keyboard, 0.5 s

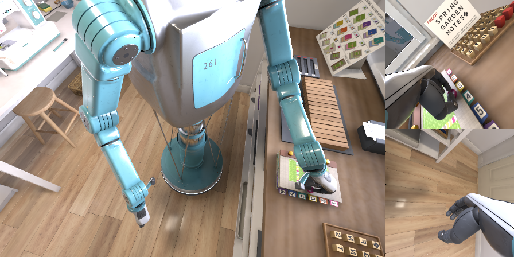R -240 845 122, -49 84 24, 40 46 -79, 40, tips 15 19 125, 21 74 125, 4 75 126. L 435 674 172, 0 100 -1, -94 1 34, 0, tips 17 -36 106, 19 -57 107, 6 -43 74. Base. Camera 1464, 0 84 55, 100 0 0

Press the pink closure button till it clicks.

L> d1 f4 thumb 1 -1 0 index 1 1 0 middle 0 0 -4
